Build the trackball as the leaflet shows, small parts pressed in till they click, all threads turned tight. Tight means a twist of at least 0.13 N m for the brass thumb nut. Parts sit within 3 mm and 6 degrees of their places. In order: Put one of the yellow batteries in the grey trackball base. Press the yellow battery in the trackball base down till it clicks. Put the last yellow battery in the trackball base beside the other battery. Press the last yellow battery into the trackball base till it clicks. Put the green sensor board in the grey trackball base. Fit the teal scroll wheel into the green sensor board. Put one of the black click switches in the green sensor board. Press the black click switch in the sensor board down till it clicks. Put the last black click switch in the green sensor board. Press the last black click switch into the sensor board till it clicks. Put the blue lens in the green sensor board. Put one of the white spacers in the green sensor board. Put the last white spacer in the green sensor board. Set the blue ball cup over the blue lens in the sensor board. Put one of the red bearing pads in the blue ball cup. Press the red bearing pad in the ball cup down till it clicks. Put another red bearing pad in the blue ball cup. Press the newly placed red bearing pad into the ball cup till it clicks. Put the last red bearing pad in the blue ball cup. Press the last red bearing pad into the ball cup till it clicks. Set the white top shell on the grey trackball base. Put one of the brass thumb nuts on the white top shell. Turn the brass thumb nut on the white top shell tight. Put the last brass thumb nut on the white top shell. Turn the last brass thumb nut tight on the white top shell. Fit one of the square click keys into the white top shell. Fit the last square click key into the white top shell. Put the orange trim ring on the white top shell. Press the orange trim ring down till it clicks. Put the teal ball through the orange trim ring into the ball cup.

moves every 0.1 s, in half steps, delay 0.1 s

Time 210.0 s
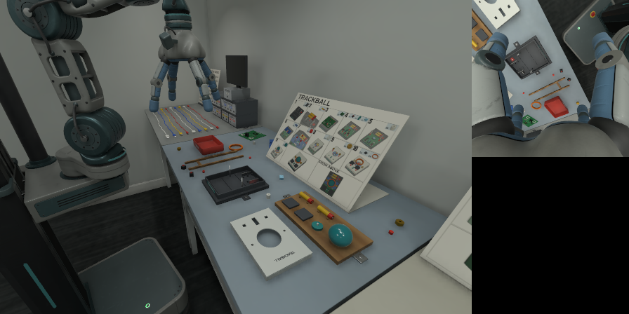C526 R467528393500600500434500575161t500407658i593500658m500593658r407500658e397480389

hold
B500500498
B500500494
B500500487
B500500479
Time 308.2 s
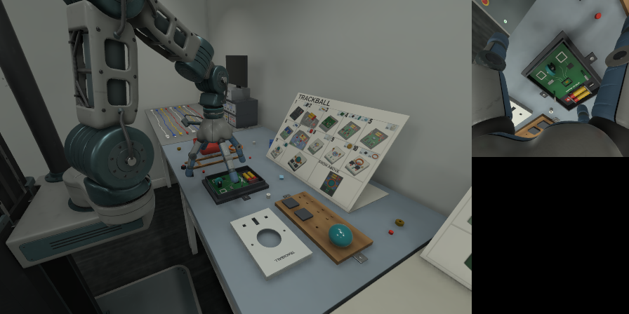C526 R482581400499600500589501546161t500409658i624500638m500591658r376500638e449475351

R499492502t500510499m500490499
R499492502t500511500m500489500
R496492503t500512500m500488500
R496492503500496500500t500512500m500488500
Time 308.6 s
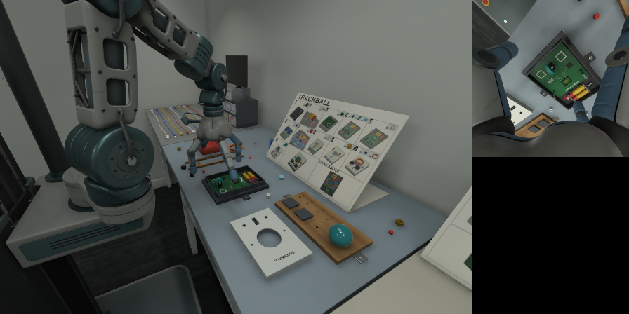C526 R482579401499600500589501546133t500425657i624500638m500577658r376500638e449475350

R495494504500494500500t500512500m500489500
R494498506500492500500t500512500m500489500
R494500506500490500500t500512500m500488500
R493500505500488500500t500512500m500488500
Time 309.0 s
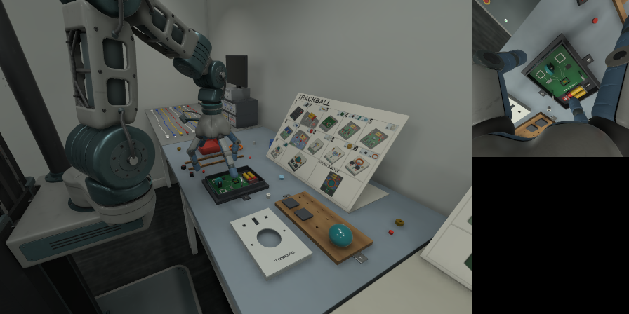C526 R481578401500600500587501550104t500440658i624500638m500563658r376500638e448475350

R492502507500486500500t500512500m500488500
R491504509500486500500t500512500m500488500
R490506511500486500500t500512500m500488500
R488506510500486500500t500512500m500487500
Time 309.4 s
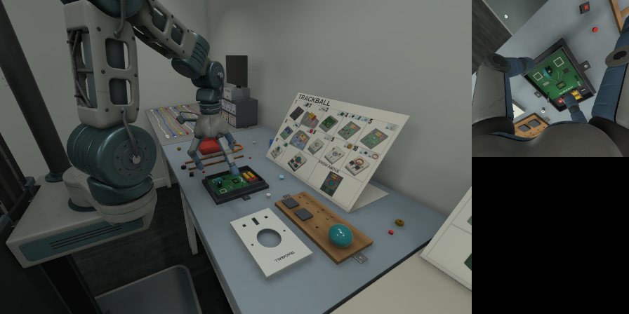C526 R480579403500600500582501558075t500455658i624500638m500549658r376500638e448475351

R488506510500486500500t500512500m500487500
R488506510500484500500t500513500m500487500
R487506511500482500500t500508500m500487500
R486506513500482500500t500506500m500489500
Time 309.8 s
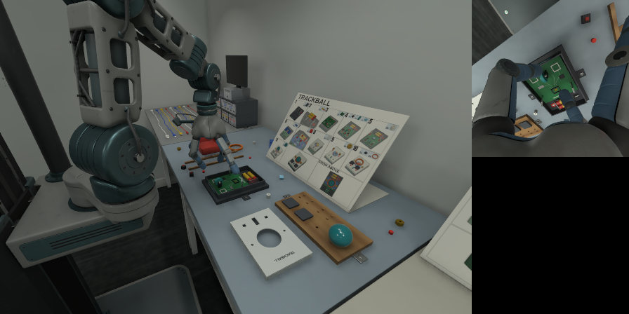C526 R477580405500600499575500567044t500471658i624500638m500534658r376500638e449475352

R486506513500482500500t500503500m500494500
R486508513500480500500t500504499m500496498
R484508514500480500500t500501500m500498500
R484508514500480500500m500499500
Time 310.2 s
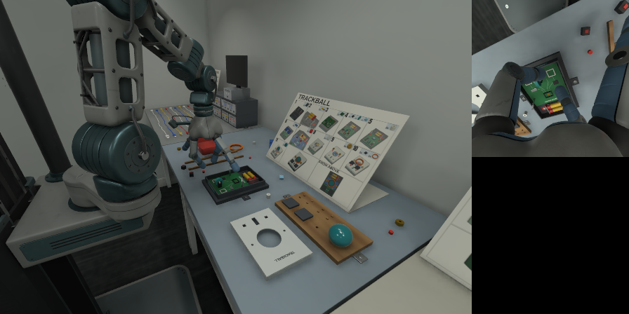C526 R474581408500600499564500577028t500477658i624500638m500524658r376500638e449475354

R484508514500480500500
R484508514502478501500
R484508514502478501500
R484506514500480500500
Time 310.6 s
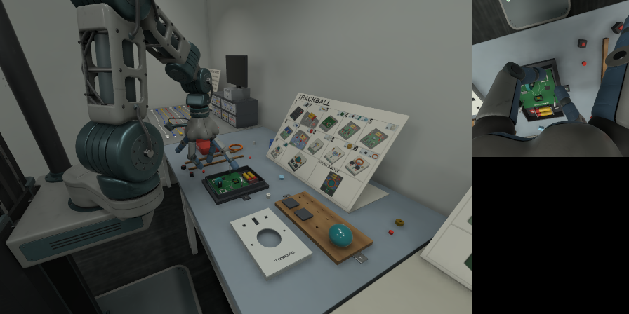C526 R470583411500600500551500586027t500478658i624500638m500523658r376500638e450475357

R485506515500480500500
R485508515500480500500
R484508514500480500500
R484508514500478500500
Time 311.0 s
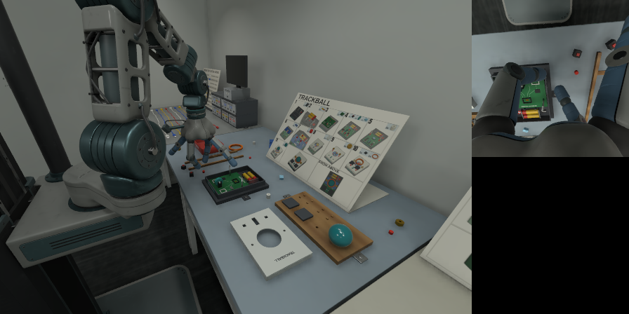C526 R467585414500600500538500593027t500477658i624500638m500523658r376500638e450476359

R484508514500478500500
R484508514500480500500
R484508514500480500500
R485506515500480500500
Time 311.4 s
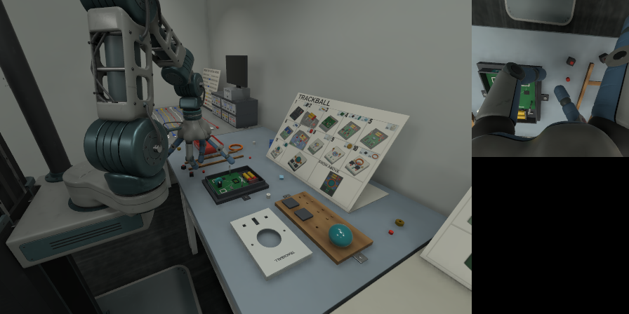C526 R463587417500600499522500597027t500477658i624500638m500523658r376500638e450476363

R486506513502480501500
R487506511502482501500
R487508511500482500500
R487506511500484500500
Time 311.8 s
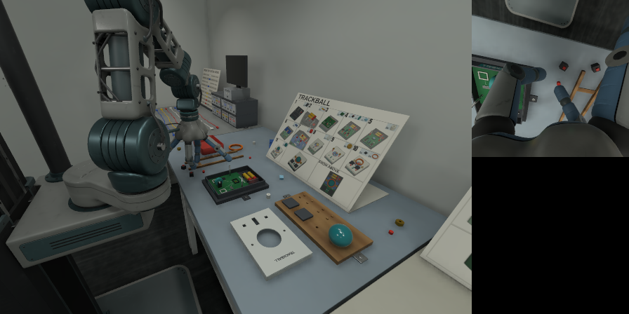C526 R460588420500600500508500600027t500477658i624500638m500523658r376500638e450476365

R487506511500484500500
R488504510500486500500
R491506509500486500500
R491506509500486500500
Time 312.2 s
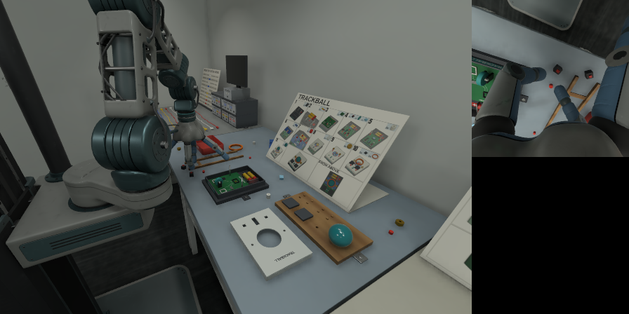C526 R458589422500600500496500600027t500477658i624500638m500523658r376500638e450477368

R492506507500488500500
R493506505500490500500
R495506504500490500500
R495508504500492500500
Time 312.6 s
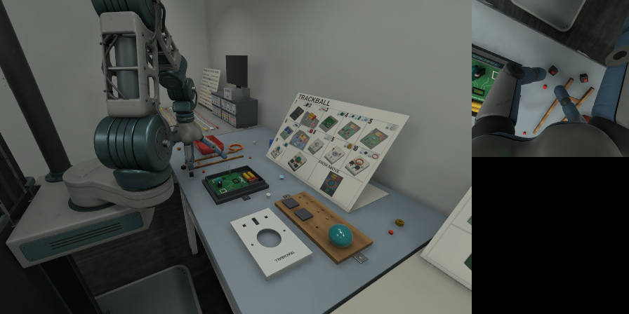C526 R456591424500600500487500599027t500477658i624500638m500523658r376500638e450477371

R495508504
R496510503500498500500
R497510501
R499508502
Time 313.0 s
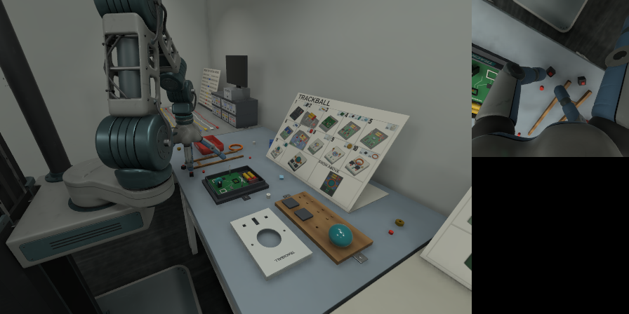C526 R455593424500600500483500598027t500477658i624500638m500523658r376500638e450478373

R499508502
R500506500
R500504500
hold
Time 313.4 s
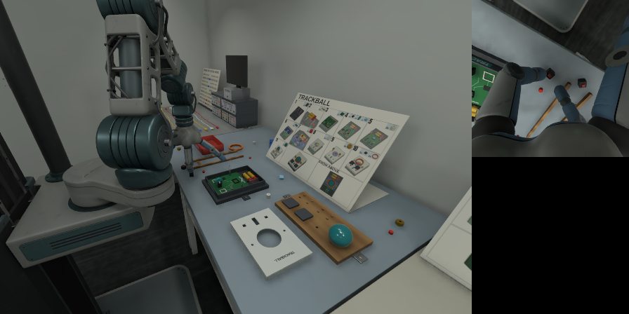C526 R455594425500600500483501598027t500477658i624500638m500523658r376500638e450478374

hold
hold
R499514497502500501500
R500528496502502501500
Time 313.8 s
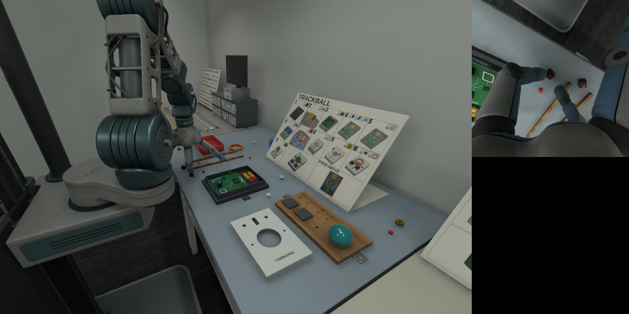C526 R455595425500600500483500598027t500478658i624500638m500523658r376500638e450478374

R500530496e499514515
R501524498
R499514497
R500506500
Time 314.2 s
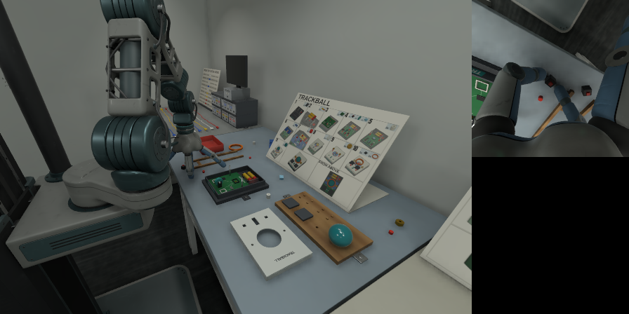C526 R455601424500600500483500599027t500477658i624500638m500523658r376500638e450480377

hold
hold
Rt500506500m500495500
hold
Rt500506500m500495500
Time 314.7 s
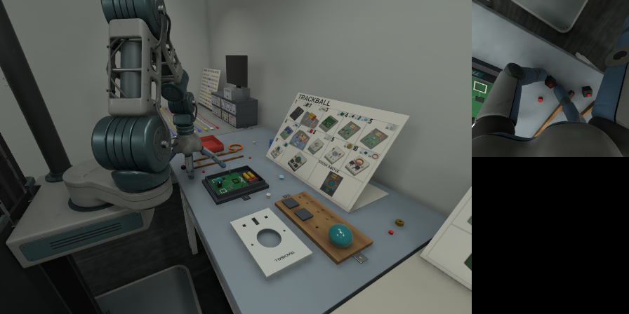C526 R455601424500600500483500599022t500480658i624500638m500521658r376500638e450480378

Rt500506500m500495500
Rt500506500m500495500
Rt500502500m500497500
Rt500503498i499500501m500494497r501500502
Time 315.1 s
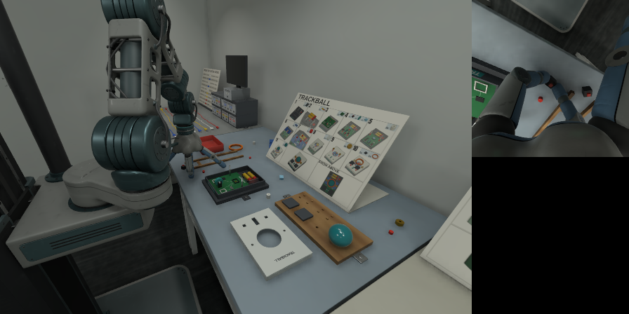C526 R455601424500600500483500599012t500486659i624500638m500517659r376500638e450480378

Ri497500503r503500503
Rt500506498i495500504m500492497r506500505
Ri495500504m500493497r507500506
Ri496500504r507500505
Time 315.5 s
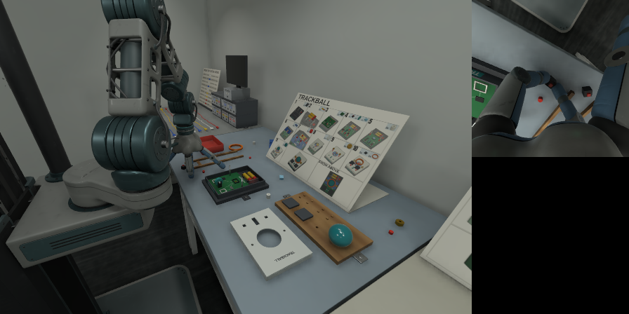C526 R455601424500600500483500599011t500486658i620500641m500516658r380500642e450480378

Ri493500505r507500505
hold
Ri497500502
Ri498500502
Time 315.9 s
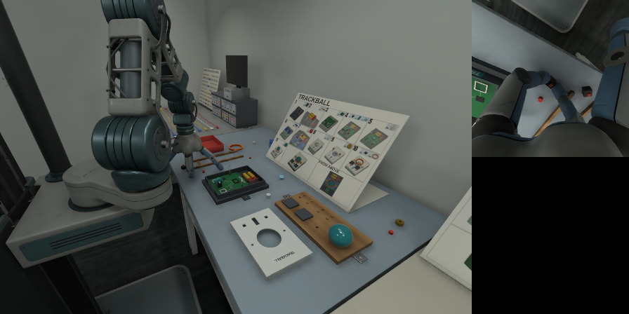C526 R455601424500600500483500599011t500487659i613500647m500516658r387500647e450480378

R499498502
R499496502
R500492500i502500498r501500501
R500490500i504500496
